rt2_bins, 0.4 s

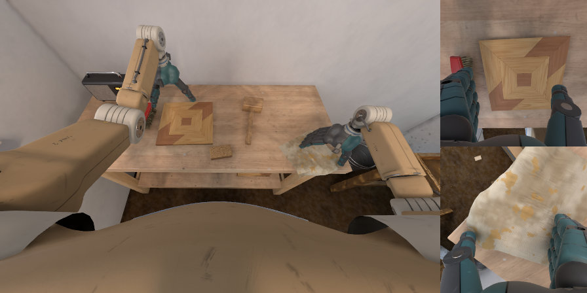R 426 -524 905, 0 0 -100, 67 74 0, 156, tips 0 -96 180, 43 94 183, 14 94 183, -14 94 183, -43 94 183. L 653 241 1037, 0 0 -100, 0 -100 0, 156, tips 0 97 180, 43 -93 183, 14 -93 183, -14 -93 183, -43 -93 183. Camera 85 -1 1571, 48 1 -88, 1 -100 0

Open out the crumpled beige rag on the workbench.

0 138 109 128 129 127 77 0 128 127 128 128 128 128 128 128 128 128 128 128 128 128 128 128 128 128 128 128 128 0 128 128 128 128 128 128 128 128 128 128 128 128 128 128 128
